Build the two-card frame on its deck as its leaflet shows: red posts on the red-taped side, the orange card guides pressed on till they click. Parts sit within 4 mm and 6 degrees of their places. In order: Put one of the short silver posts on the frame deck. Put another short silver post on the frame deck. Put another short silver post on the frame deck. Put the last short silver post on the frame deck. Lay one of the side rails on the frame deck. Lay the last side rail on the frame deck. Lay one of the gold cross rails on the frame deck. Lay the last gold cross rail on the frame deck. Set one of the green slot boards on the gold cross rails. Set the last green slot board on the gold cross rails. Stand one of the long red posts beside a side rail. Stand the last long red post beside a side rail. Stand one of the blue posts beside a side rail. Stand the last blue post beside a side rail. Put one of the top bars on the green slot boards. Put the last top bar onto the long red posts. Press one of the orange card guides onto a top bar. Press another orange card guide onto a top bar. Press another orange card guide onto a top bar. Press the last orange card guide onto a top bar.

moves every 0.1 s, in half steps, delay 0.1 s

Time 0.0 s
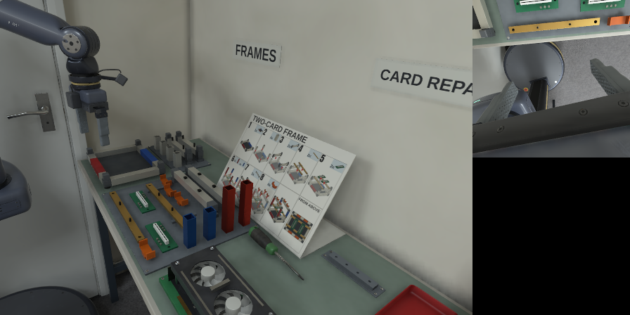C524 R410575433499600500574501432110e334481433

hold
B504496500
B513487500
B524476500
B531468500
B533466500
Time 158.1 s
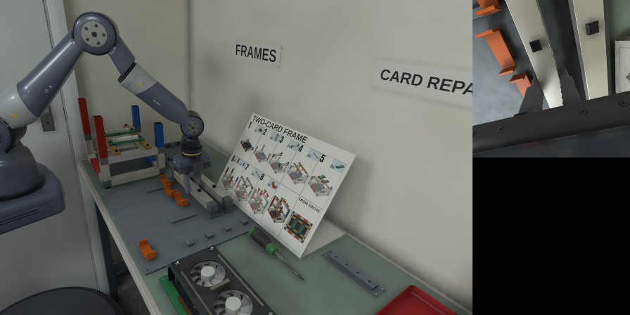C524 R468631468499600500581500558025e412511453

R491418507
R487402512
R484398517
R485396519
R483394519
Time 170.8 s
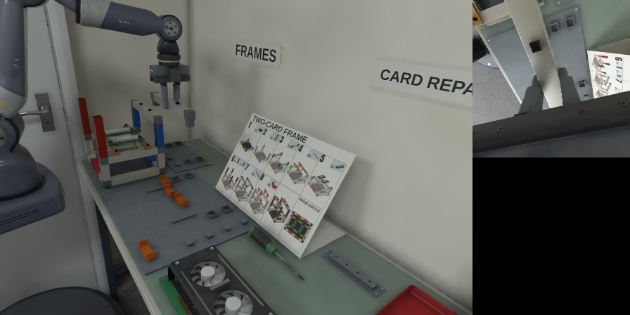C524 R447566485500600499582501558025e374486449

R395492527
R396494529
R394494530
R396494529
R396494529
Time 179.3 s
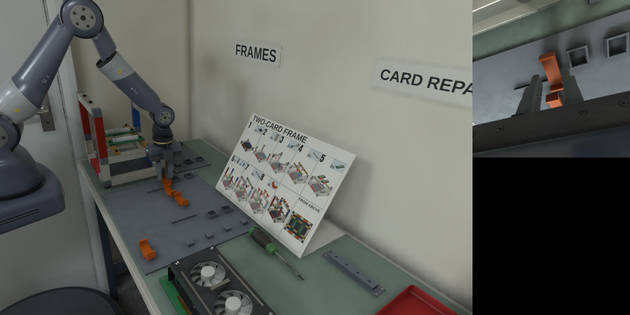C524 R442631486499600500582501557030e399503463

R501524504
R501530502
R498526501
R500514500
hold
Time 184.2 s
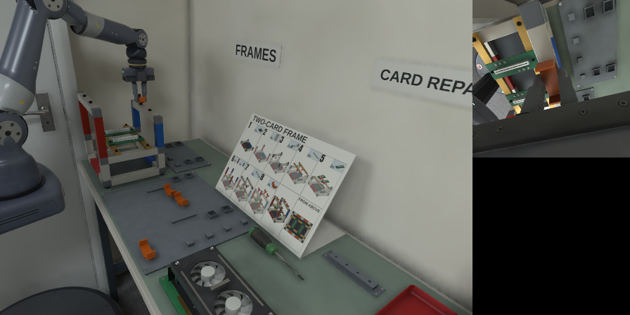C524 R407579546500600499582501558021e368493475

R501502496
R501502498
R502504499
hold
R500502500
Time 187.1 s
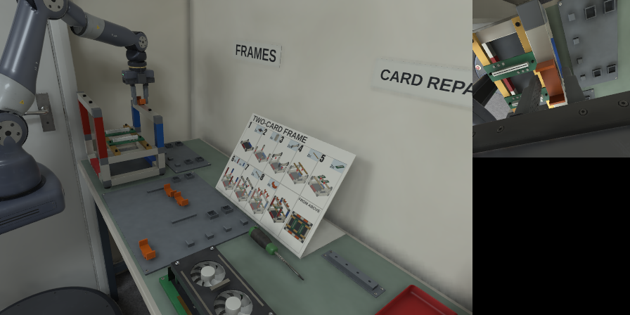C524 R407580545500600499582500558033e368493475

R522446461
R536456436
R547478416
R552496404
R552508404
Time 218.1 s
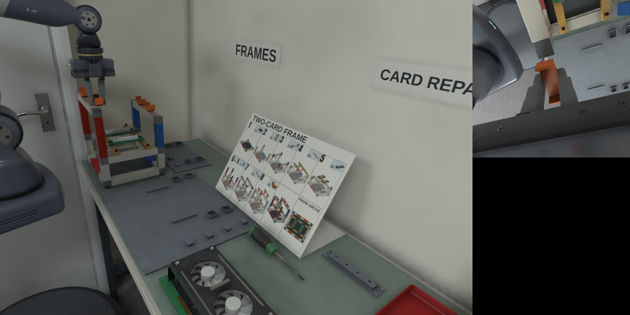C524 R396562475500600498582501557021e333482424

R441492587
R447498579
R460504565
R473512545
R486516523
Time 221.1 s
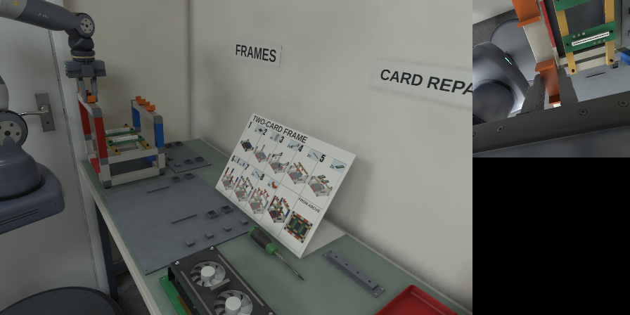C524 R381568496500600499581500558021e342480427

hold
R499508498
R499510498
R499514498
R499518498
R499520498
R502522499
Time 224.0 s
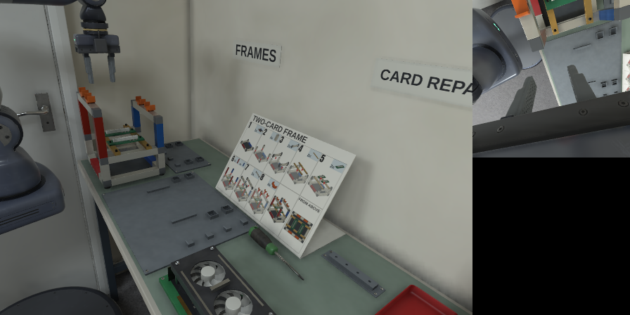C524 R403546474499600500581501558054e335481426

R535482468
R522490481498500501500
R510494491
hold
hold
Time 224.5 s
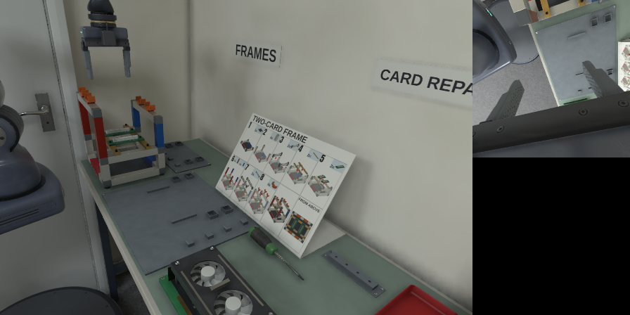C524 R411541467499600500581501558090e336481429

hold
hold
hold
hold
hold
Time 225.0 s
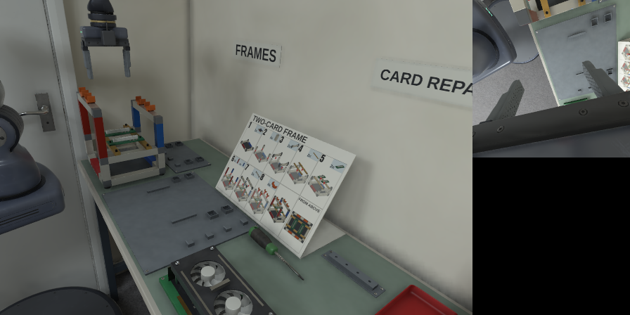C524 R411541467499600499581501558090e336481429

hold
hold
hold
hold
hold
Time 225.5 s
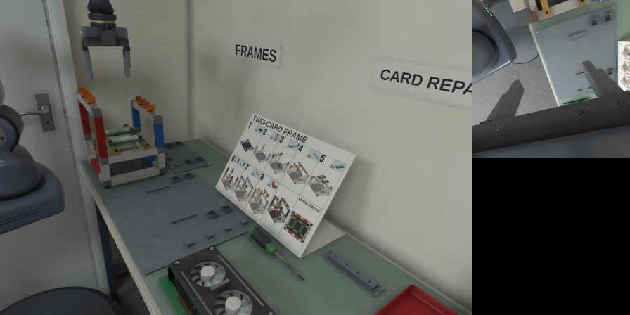C524 R411541467499600499581501558090e336481429

done
